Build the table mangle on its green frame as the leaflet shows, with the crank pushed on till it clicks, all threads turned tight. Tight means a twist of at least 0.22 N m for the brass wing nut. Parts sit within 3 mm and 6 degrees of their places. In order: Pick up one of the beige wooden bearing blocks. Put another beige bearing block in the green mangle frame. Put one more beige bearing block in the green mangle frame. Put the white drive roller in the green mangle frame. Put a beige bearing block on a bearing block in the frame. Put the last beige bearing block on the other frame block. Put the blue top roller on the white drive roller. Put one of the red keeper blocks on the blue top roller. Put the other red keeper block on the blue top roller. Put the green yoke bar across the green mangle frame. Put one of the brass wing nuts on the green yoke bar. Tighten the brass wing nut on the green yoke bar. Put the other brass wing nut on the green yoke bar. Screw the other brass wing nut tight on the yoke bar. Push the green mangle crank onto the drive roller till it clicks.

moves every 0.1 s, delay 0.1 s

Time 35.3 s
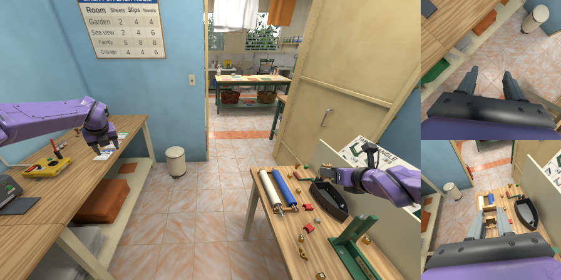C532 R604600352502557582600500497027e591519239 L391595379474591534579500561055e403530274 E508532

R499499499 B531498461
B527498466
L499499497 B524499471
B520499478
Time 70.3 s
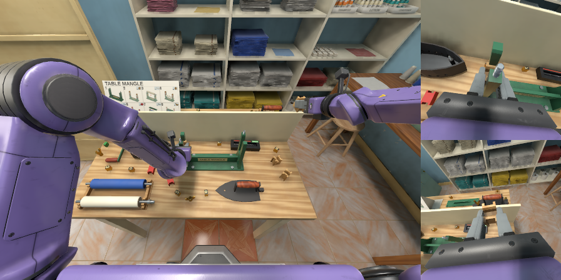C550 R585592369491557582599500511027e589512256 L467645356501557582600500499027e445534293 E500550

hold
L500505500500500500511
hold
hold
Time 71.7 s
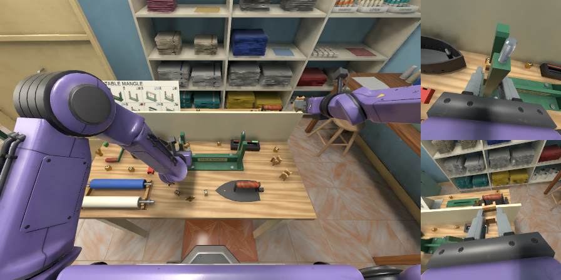C550 R580593368492558581599500510027e584510256 L467647351501557582600500499038e445535294 E500550

R445501492493503499500 L498479455e491478486
R438501491493503499500 L497464465
R438500491492503500500 L496449480500501500500
R444490492493503500500 L491440496
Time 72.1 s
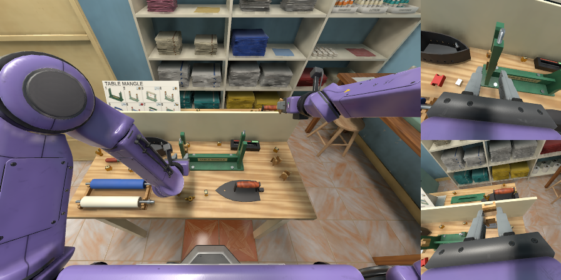C550 R563593366495564576600500507027e566506257 L467637340501557582600500498038e441525287 E500550

R453480491493503500500 L484440505e463457451
R470475491494502500500e529499487 L479454510500501500500e466470459
R486474493497501500500e553505492 L477469512500502500500
R499475496500501500500e560510495 L477482513
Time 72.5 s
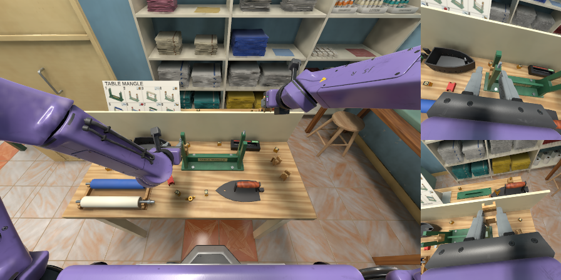C550 R550585363497570572600500504027e571506254 L459619343503557582600500496038e429514274 E500550

R504476499501502500500e552512496 L478485514
R499494497501502500500e530509501 L470484518500501501500
R488518493502502500500e496501506 L459480523500502500500
R478541489503502500500e465494512 L449478528500503500500
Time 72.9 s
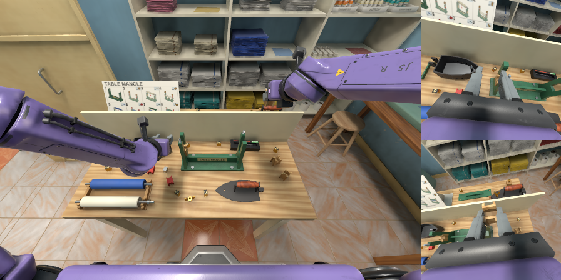C550 R549583362499569573600500502027e581508253 L450614348504558582600501495038e418512267 E500550

R473553488e456495519 L443477530500503500500
R472557488502501499500e471504529 L442477531500503500500
R474558488502501500500e490514538 L444477531500503500500
R478555490503501501500e500521542 L448476530500503500500
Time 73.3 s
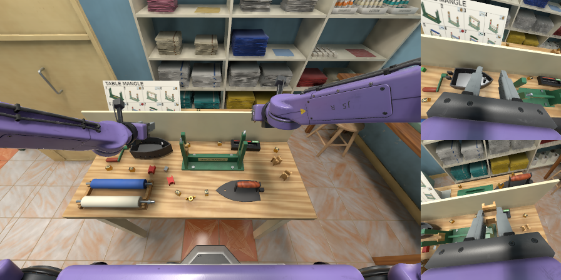C550 R541601358501567574600499500027e572509262 L432606359508558581600500491038e407514260 E500550

R481551491504501502500e499523542 L449476530500503500500
R485542493 L453479526
R490530496 L460484521501502500500
R495517498 L473490513
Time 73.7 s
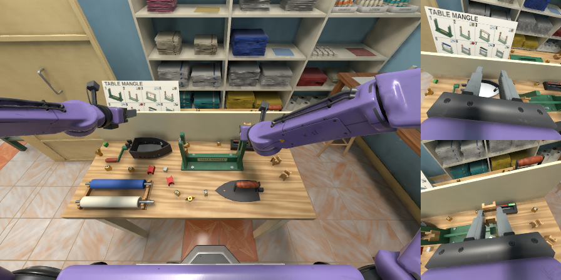C550 R535617355501564577600500499027e571516275 L415599368510558581599500487038e397518257 E500550

hold
R501502499
L501498500
hold
